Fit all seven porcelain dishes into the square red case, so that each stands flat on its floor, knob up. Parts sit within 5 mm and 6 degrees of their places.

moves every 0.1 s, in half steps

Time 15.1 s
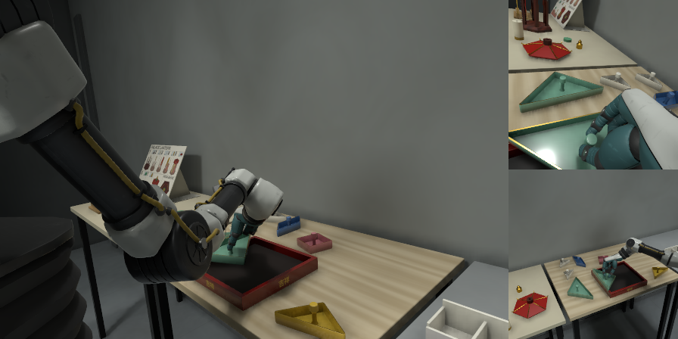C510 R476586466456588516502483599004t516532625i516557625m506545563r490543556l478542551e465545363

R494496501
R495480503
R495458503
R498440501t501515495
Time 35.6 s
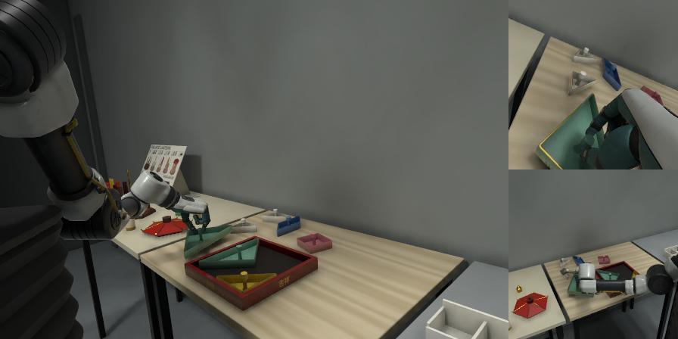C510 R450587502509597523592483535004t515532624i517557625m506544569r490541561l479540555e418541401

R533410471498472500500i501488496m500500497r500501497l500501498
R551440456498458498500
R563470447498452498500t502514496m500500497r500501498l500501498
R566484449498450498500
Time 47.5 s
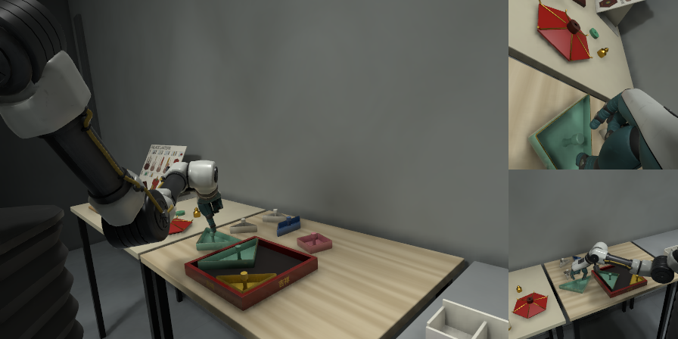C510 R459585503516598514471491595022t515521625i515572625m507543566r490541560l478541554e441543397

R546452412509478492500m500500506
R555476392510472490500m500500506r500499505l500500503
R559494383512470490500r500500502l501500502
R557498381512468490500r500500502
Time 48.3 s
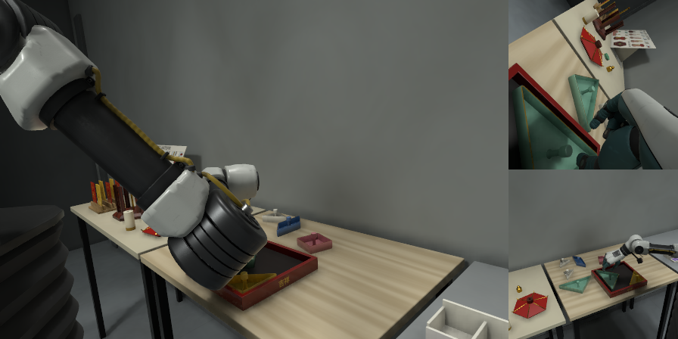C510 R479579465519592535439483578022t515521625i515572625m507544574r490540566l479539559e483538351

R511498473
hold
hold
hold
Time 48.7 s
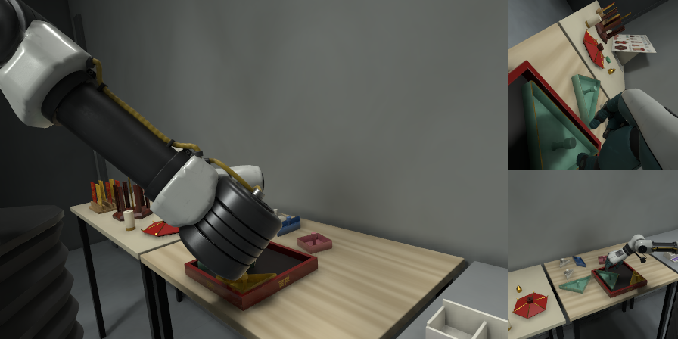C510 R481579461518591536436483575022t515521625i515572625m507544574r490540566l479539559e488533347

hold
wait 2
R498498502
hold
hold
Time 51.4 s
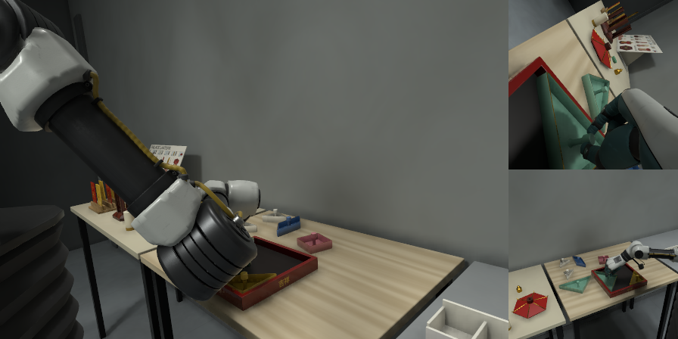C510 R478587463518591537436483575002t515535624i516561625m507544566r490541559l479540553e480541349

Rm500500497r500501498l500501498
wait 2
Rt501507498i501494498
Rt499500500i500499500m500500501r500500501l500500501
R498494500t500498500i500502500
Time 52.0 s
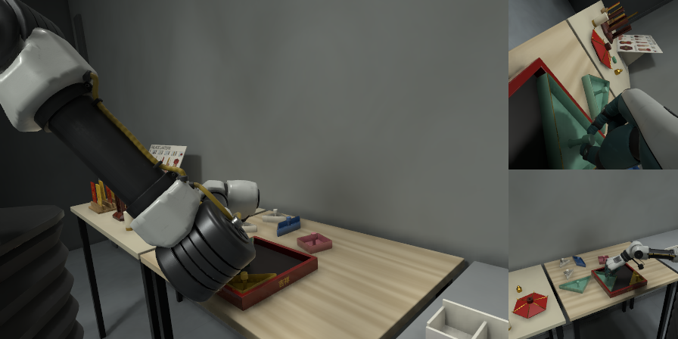C510 R477587463518591537436483575004t515534625i516561625m507544564r490541558l478540552e479541350

R498492500t500496500i500504500
R498482500t500489500i499511500m500500502r500500502l500500501
R495470505t500488499m500499505r500498503l501499504
R483460530t500492499m499500504r500498503
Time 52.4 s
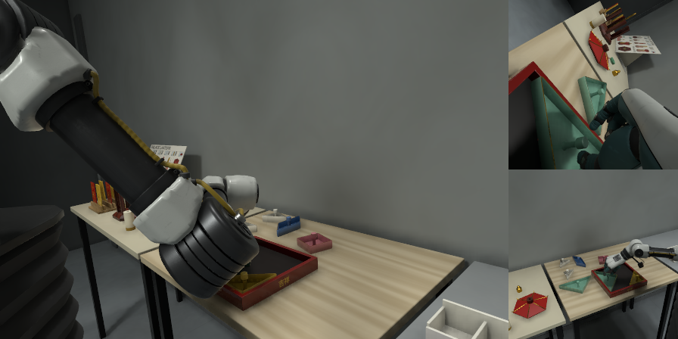C510 R477584464518591537436483575020t515522624i515571625m507544568r490540561l479540555e480540350

R471458560t500497500i500502500m499500506r500498503l501499504
R456472588m500500505r500500502
R448486603r500500502l500500502
R445496608500502500500m500500502
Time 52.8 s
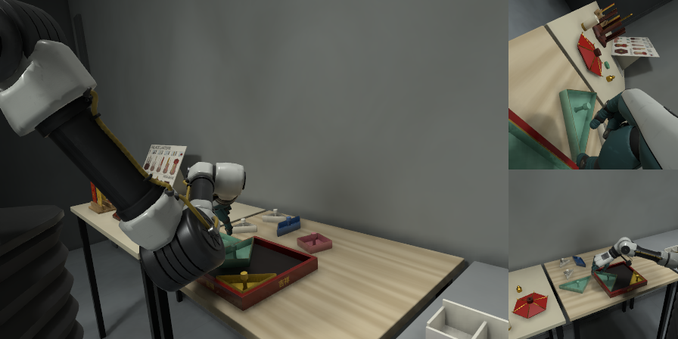C510 R469579481518591536436483575022t515521625i515573625m507543573r490539564l479539558e468547366

R445496606r500500502l500500501
R448498599r500501501l500500501
R452502591r500501501
R465510564r500501501
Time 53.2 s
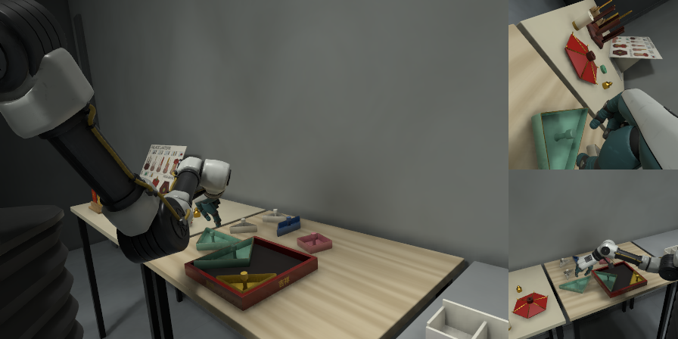C510 R459580500518592536436483575022t515521625i515573625m506543574r490540565l479539560e452546387

R480516536
R492512514
hold
hold
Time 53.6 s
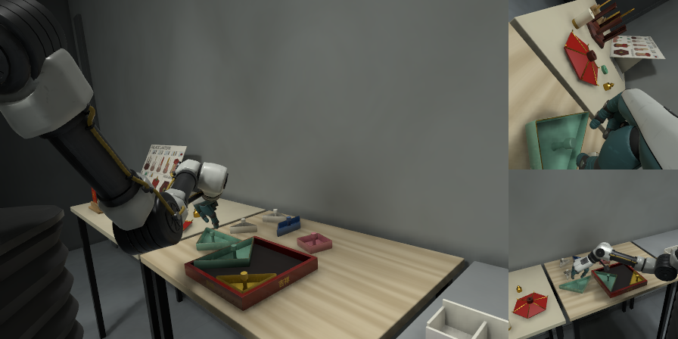C510 R458583504518591536436483575022t515521625i515573625m506543574r490540566l479539560e448545392

hold
hold
hold
R497496496
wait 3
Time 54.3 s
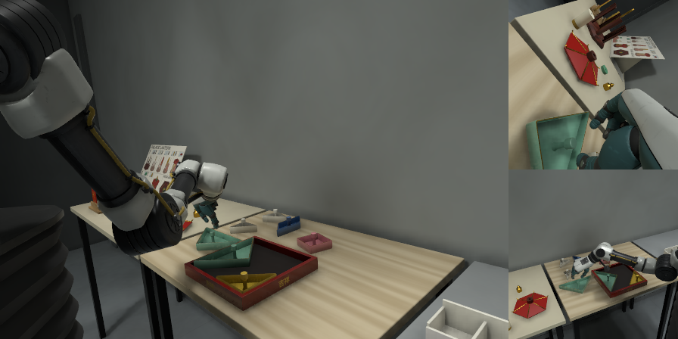C510 R458583503518591537436483575022t515521625i515573625m506543574r490540566l479539560e448545392

R498512498t500506500i500495500
R498526500
R498536498t500505500i500495500
R498532498t500505500i500495500
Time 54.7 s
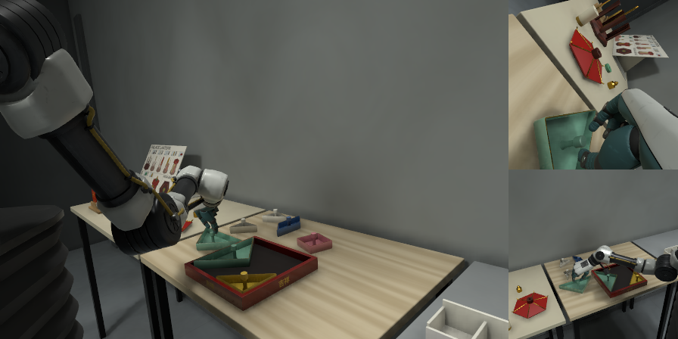C510 R458587504518591536436483575014t515526625i515568625m506543574r490540566l479539560e447545392

R498522498t500505500i500495500
R498510498t500505500i500495500
Rt500504500i500495500
Rt500505500i500495500
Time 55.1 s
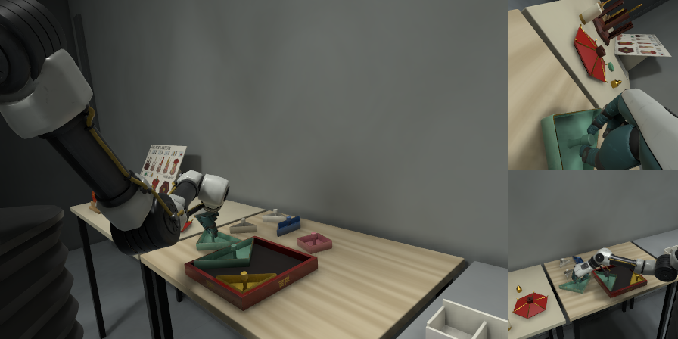C510 R458591504518591537436482575005t515532625i515561626m506543574r490540566l479539560e447545392

Rt500500499i501495500
Rt500503499i500497499
Rt501508497i501493497m500500499r500500499l500500499
Rt502513497i502489496m500500497r500500497l501500497
Rt501514496i502488496
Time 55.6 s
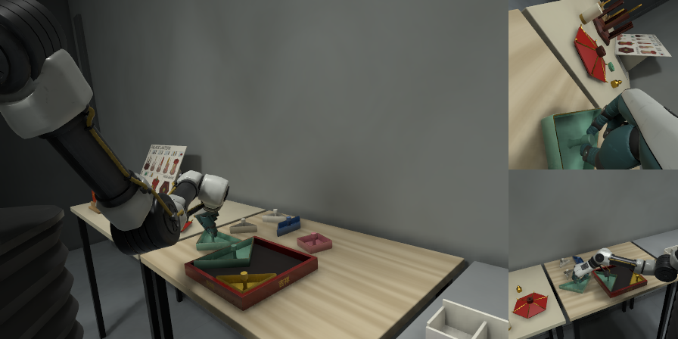C510 R458591504518591536436483575003t515534624i516560625m506544572r490540564l479539558e447545392

R500494498t501513496m500500497r500500497l501501497
R500482498t501512496m500500497r500500497
R500462498m500500497l500500498
R501430496m500500497r500500497l500500498
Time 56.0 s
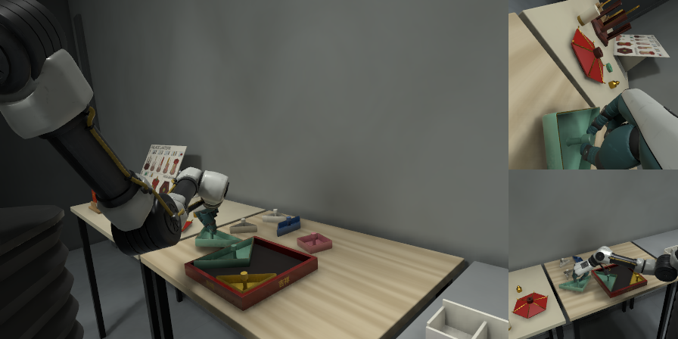C510 R458587503518591536436483575003t515534624i516560625m506544569r491540561l479540555e447545392

R510406486
R532410463502500498500m500500497r500501497l500501498
R558434438501500496500
R575466421501500496500m500500497r499501498l500501498
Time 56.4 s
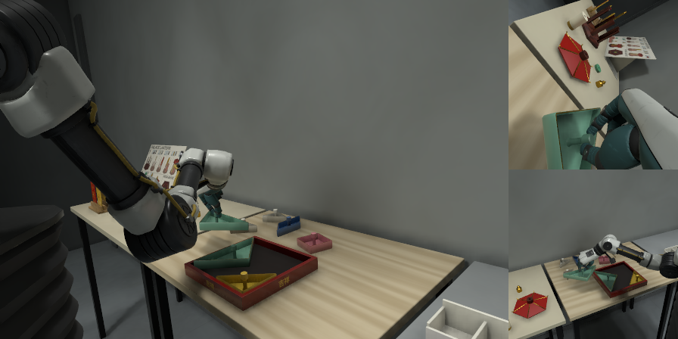C510 R466573496520591537436483575003t515534624i516560625m506544566r491541558l479541553e455545386

R581482413501500496500
R583494411501500496500
R583496411503500495500m500501498r500502499l500501499
R583496411503500495500
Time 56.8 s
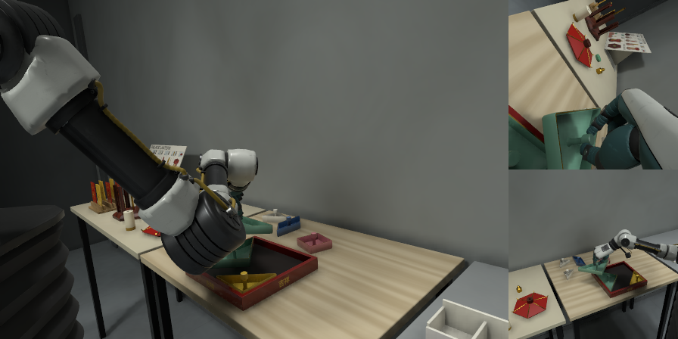C510 R482572479522589539436484575003t515534624i516560625m507545563r490542556l478542551e476542367

R581496411501500494500
R579498414501500494500
R573500421501500496500
R552506441
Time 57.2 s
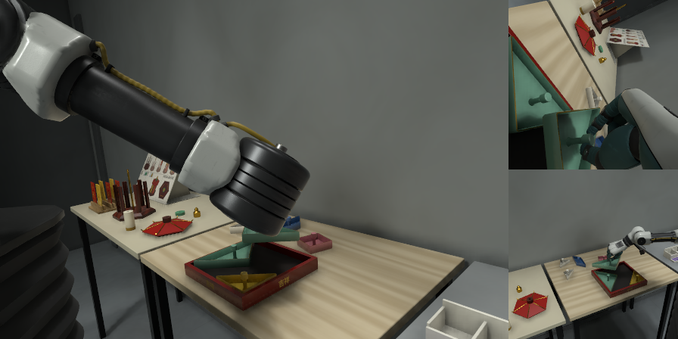C510 R496572464525588539435485575003t515534624i516560625m507545562r490543556l478542551e497522349

R530510466502500498500
R512508486
hold
hold
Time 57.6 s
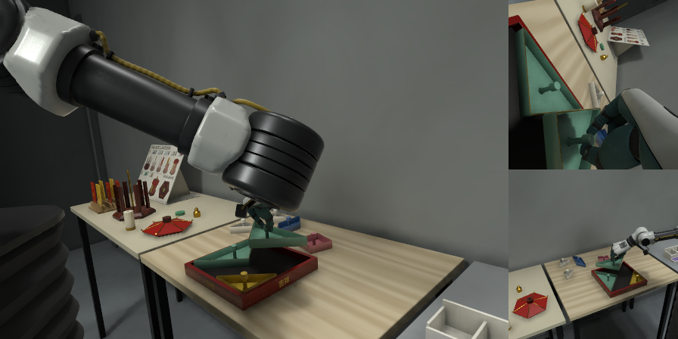C510 R500574460526588540435485575003t515534624i516560625m507545562r490543556l478542551e502515346

hold
R500504498
R500514498500498500500
R498524498
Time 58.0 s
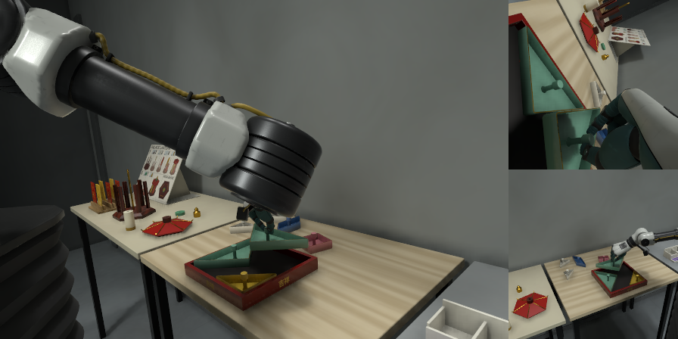C510 R501576460525588540435485574003t515534624i516560625m507545562r490543556l478542551e501516346

R496528499
R496530499
R498530500
R498530500
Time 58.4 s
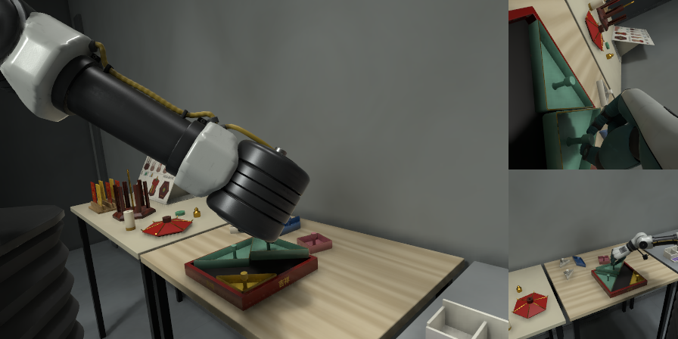C510 R501583460525588540435485574003t515534624i516560625m507545562r490543556l478542551e497523347

R498528500
R496518501
R497510505
R495502507
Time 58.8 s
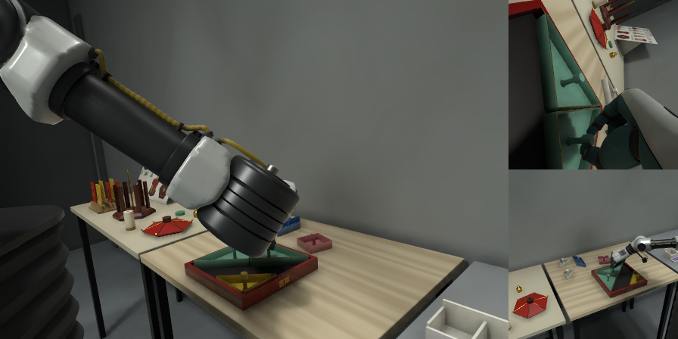C510 R501587460525588540435485574003t515534624i516560625m507545562r490543556l478542551e493527348

hold
R496498503
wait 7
Rt500506498i501493498
Rt500499500i500499500
R498496500t500498500i500502500
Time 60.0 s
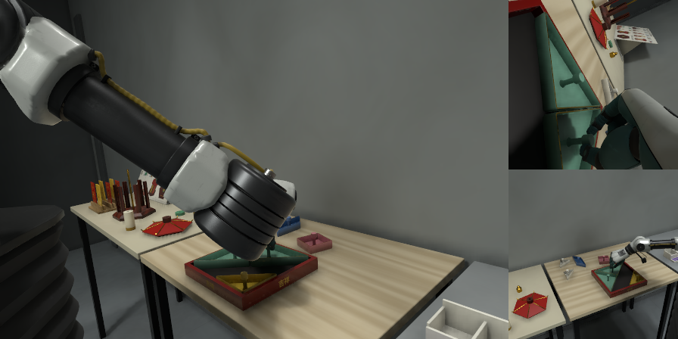C510 R500587461525588540435485574005t515532624i516560626m507545562r490543556l478542551e492529348

R498492500t500496500i499504500
R498482500t500490500i499511500m500500502r500499502l500499501
R498472500t500490500i500511500m500497504r500497503l501498505
R498460498i500507500m500500505r500498506l500499503
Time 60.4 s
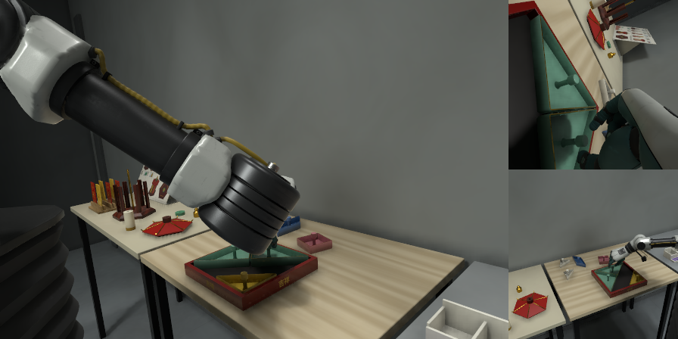C510 R500585461525588540435485574018t515524624i515570626m507544565r490541558l478541553e494527348

R498456498m500500506r500499504l500498505
R496468499m500500506r500500503l500499504
R496484501m500500505r500500502l501499504
Rm500499503r500500502
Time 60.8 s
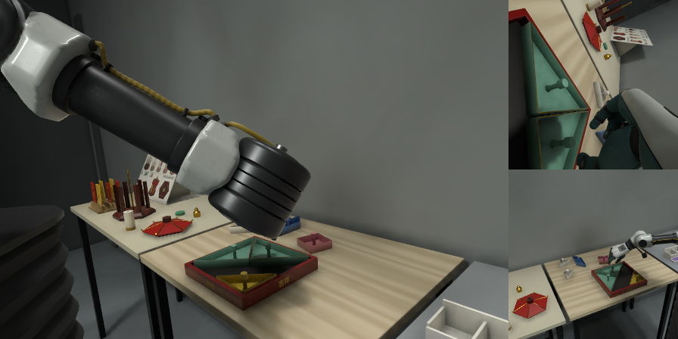C510 R500579461526588540435485574022t515521624i515572626m507543572r490540563l478539558e497522347

Rm500500502r500500502
Rr500500502l500500501
Rr500500502 B502501499
B507502496
B515504492
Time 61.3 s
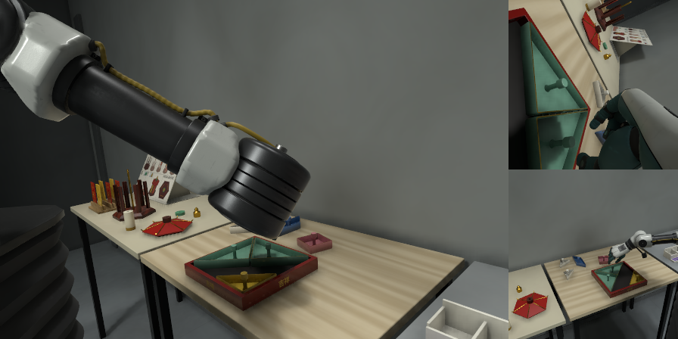C510 R501579461526588540435485574022t515521624i515572626m507543574r490540566l478539560e497522348

B524506487
B531508483
B538510479
B543511477
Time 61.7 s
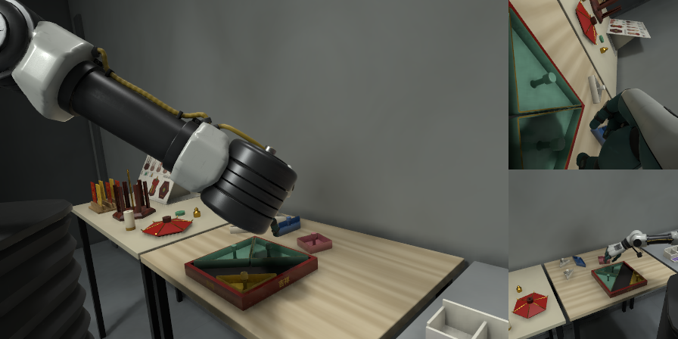C510 R502579467527588539438485577022t515521624i515572626m507543574r490540566l479539560e493523355

B547512474
B549513473
B551513472
B551513472
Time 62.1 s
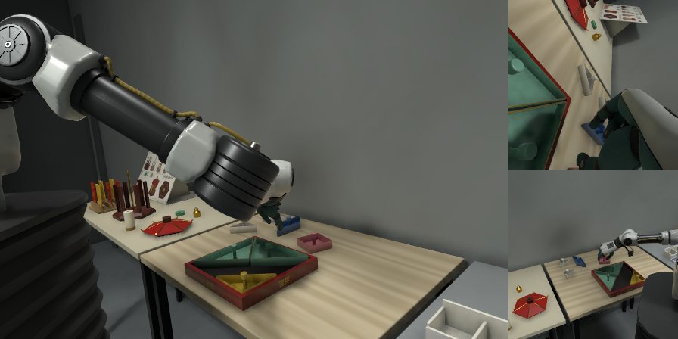C510 R507579479531588536445485582022t515521624i515572626m507543574r490540566l479539560e489522367

B549512473
B547512474
B543511477
B537510480
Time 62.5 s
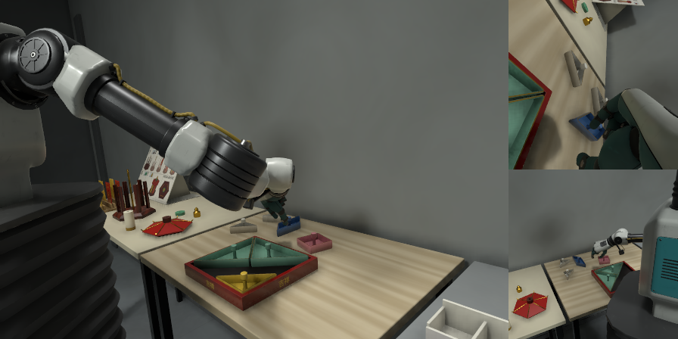C510 R512580490533588534451485586022t515521624i515572626m507543574r490540566l479539560e485522379

B531508483
B524506486
B516504491
B508502496
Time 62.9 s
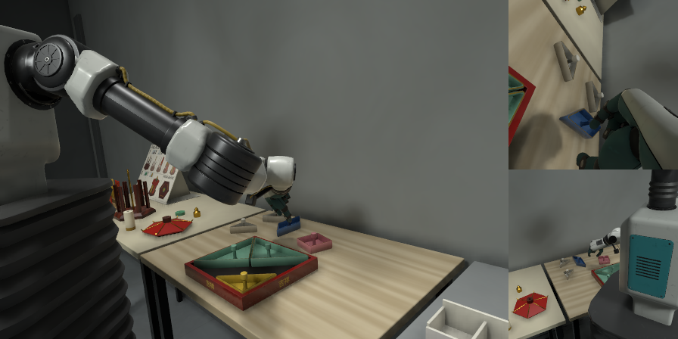C510 R515580495534588532455485588022t515521624i515572626m507543574r490540566l479539560e484522386

hold
hold
hold
hold
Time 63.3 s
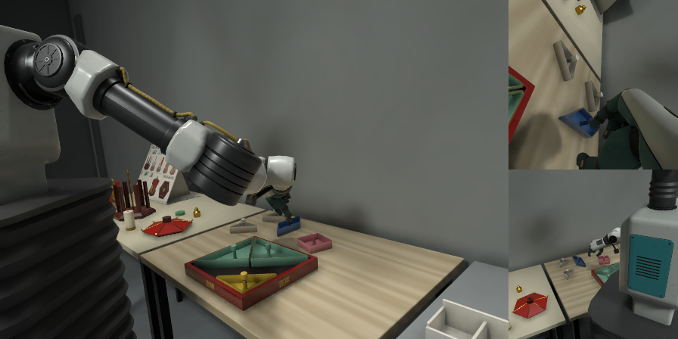C510 R515579495535588532455485588022t515521624i515572626m507543574r490540566l479539560e484522386

hold
R495498518500506500500
R495496537499512503500
R493496570499522503500
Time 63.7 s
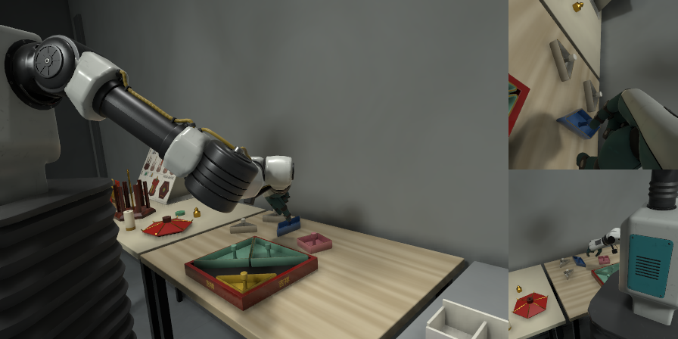C510 R515580498535588531458485590022t515521624i515572626m507543574r490540566l479539560e481527389

R491496599500532504500
R488498620500540504500
R488496629500542504500
R487496632500542504500
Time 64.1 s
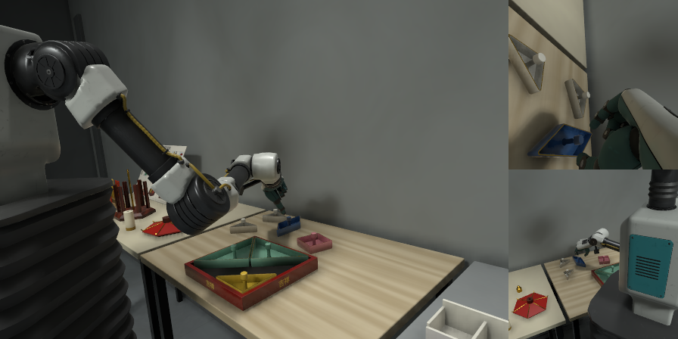C510 R514580516538590524478484596022t515521624i515572626m507543574r490540566l479539560e465544415

R487496632501542506500
R488498625502542504500
R489500613502538504500
R488508583503528501500
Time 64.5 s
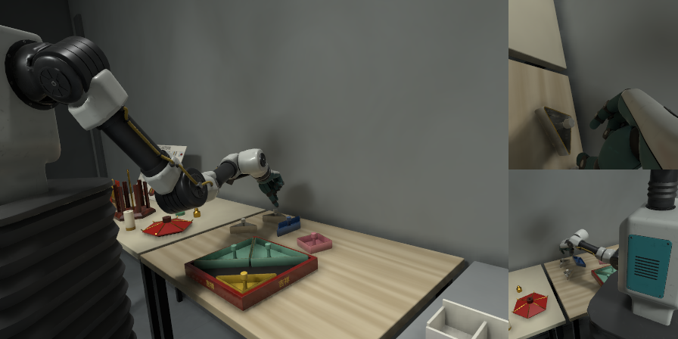C510 R512580540539591513506484598022t515521624i515572626m507543574r490540566l479539560e451541446

R493514550502516499500
R496514520
hold
hold
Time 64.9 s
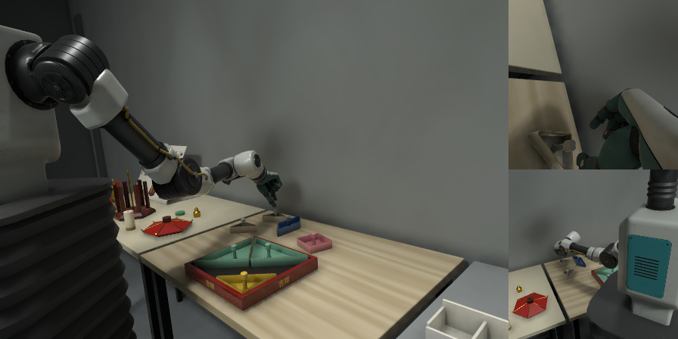C510 R511583550539591510515483597022t515521624i515572626m507543574r490540566l479539560e448537454

hold
R499496498500502500500
hold
hold
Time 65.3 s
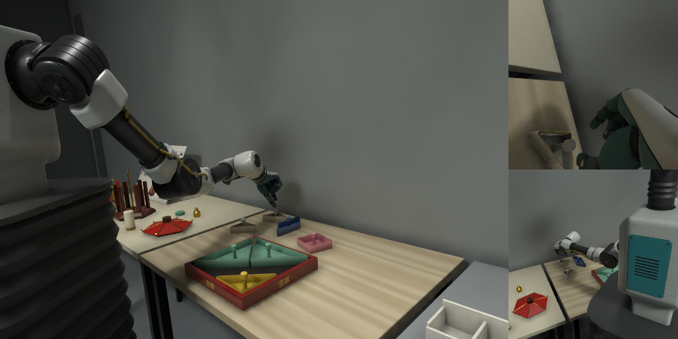C510 R511583550540591509516483597022t515521624i515572626m507543574r490540566l479539560e448537454

hold
R496496497
R496498497t500505500i500494500
R498512496
R498526496i500494500
R498534496t500504500i500494500
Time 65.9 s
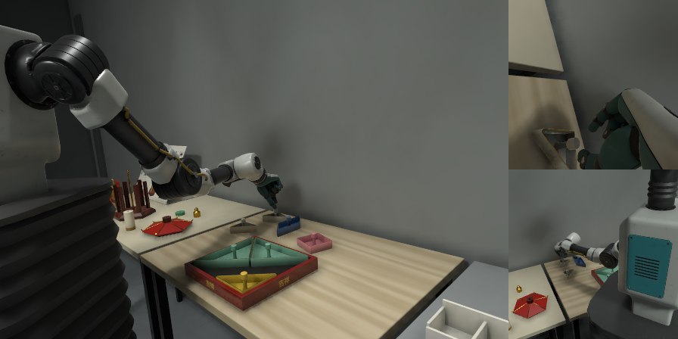C510 R511586549539591509516483597014t515526624i515567626m507543574r490540566l479539560e448537454

R496532497i500494500
R497522499t500504500i501494500
R497510499t500504500i501494500
R497500499t500504500i501494500
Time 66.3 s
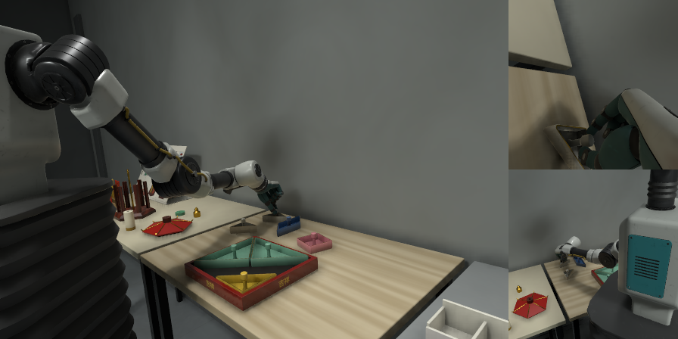C510 R511591549540591509516483597008t515529624i516560626m507543574r490540566l479539560e447536455

Rt500504500i501494500
Rt500503499i500495498
Rt501507498i501491496m500500498r500500498l500500498
Rt501512496i502487494m500500497r500500497l501500497
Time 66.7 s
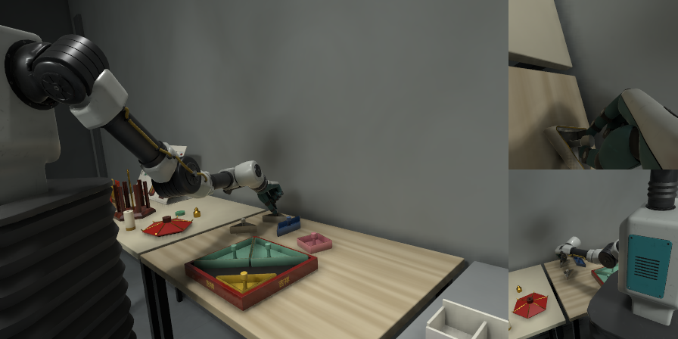C510 R511591549540591509516483597005t515531624i516557626m507544573r490540565l478539559e447536455

Rm500500497r500500497
Rt501513496i502487495m500500497r500500497l501501497
R497494499m500500497r500500497
R497482499m500500497r500500497l500500498
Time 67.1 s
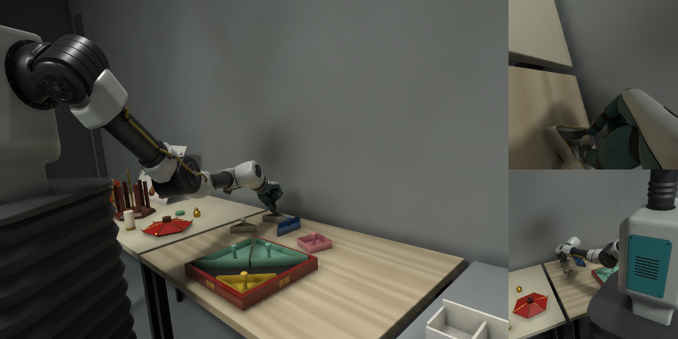C510 R511591549540591509516483597004t515532624i516557625m507544569r490540561l479540555e447536455

R497464499i502487496m500500497r500500497l500500498
R497432495
R494408483m500500497r500501498l500501498
R487410453500506500500
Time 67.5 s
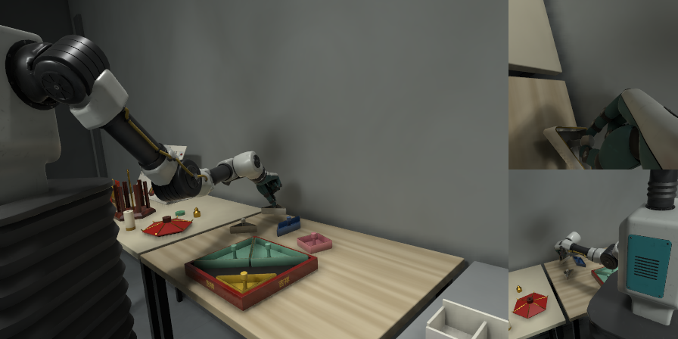C510 R511581548540591509516483597004t515531624i516557626m507544566r491540558l479540553e448538452

R478432424500510500500m500500497r499501498l500501498
R469462402500514500500
R466482390500514500500
R465496384498516501500m500501499r500502499l500501499
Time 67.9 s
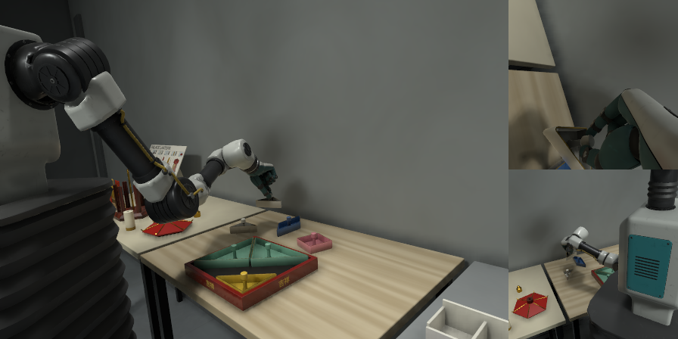C510 R507572534540591507523482596004t515531624i516557626m507544563r490541557l478541551e447548435

R464498382498516501500
R464498382498516501500
R465498384497516499500
R465498384497516499500
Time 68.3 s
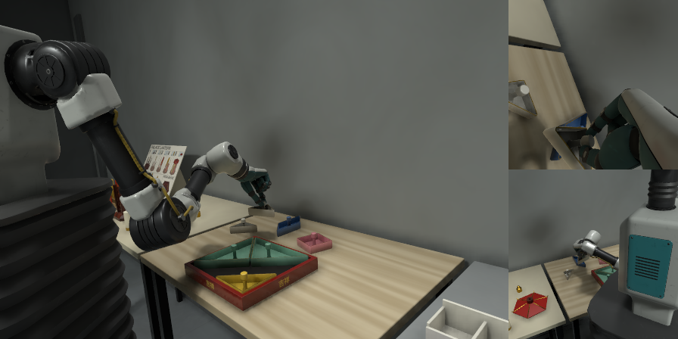C510 R499572509540591502533483593004t515531624i516557626m507545563r490543556l478542551e445553414

R465498384498516501500
R464498382498516501500
R465498384498516501500
R465498384498516501500
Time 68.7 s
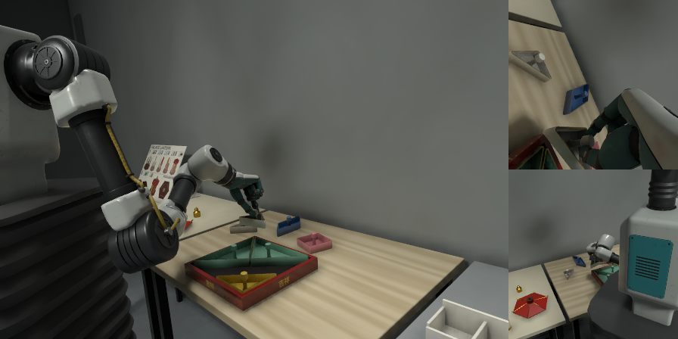C510 R494572488540592498542484589004t515531624i516557626m507545563r490543556l478542551e444553391

R466498386498514501500
R466500386498514501500
R464500386497516499500
R466500390498516501500
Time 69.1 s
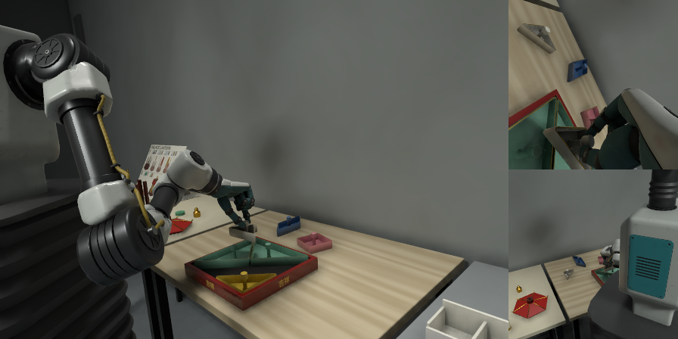C510 R486572463539592493552484584004t515531624i516557626m507545563r490543556l478542551e444544368

R468502400498514501500
R476508425498510501500
R485514454
R492512482498504501500
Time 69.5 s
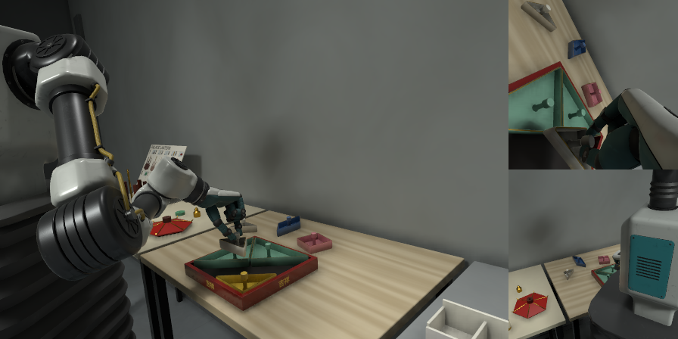C510 R482573447538592490557485580004t515531624i516557626m507545563r490543556l478542551e444533352

R496506495
hold
hold
Rt502513496
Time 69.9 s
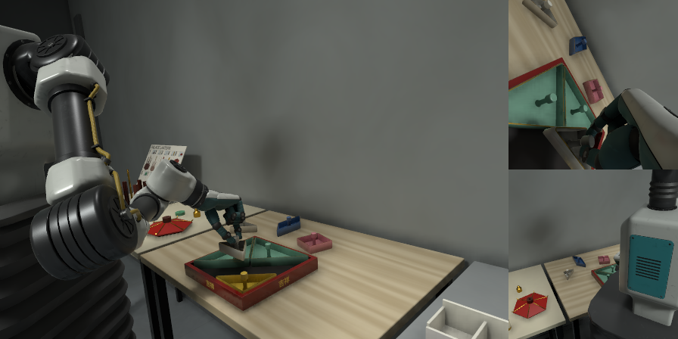C510 R481574446538592489558485580004t515531624i516557626m507545563r490543556l478542551e443532352

hold
hold
R498498505
hold
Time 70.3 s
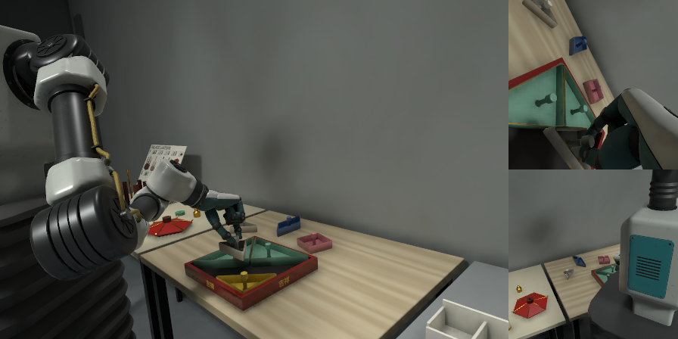C510 R481574446538592489558485580004t515531624i516557626m507545563r490543556l478542551e443533352

hold
hold
R501506506497504499500
R501516511495506498500
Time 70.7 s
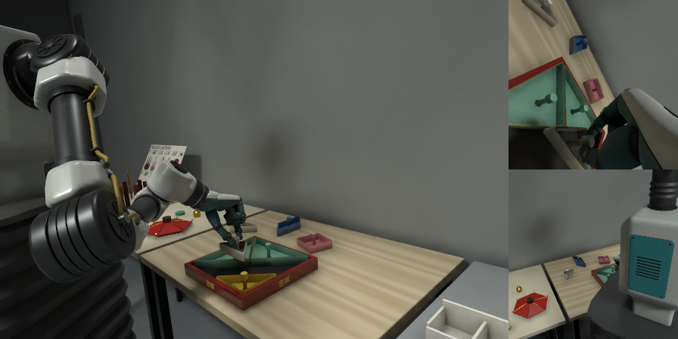C510 R482575446538592488560486579004t515531624i516557626m507545563r490543556l478542551e442534353

R500526509496506500500
R498530505
R499532503
R499530503
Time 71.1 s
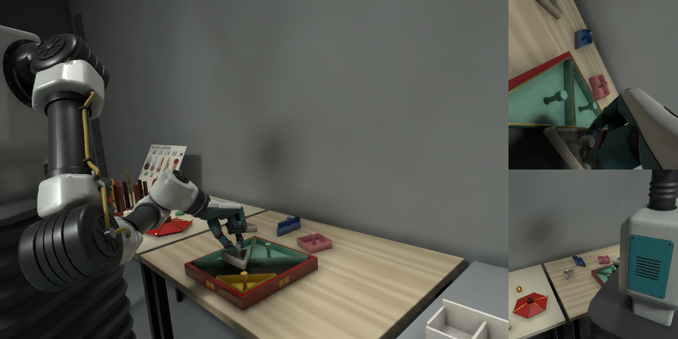C510 R482582447538592486561487578004t515531624i516557626m507545563r490543556l478542551e435539356

R496520502
hold
R497498504
hold
hold
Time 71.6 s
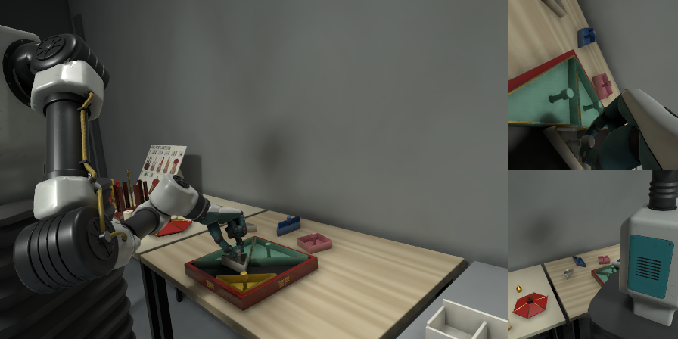C510 R482584447538592486561487578004t515531624i516557626m507545563r490543556l478542551e433539357

hold
R498508501
R498520501
R499520503
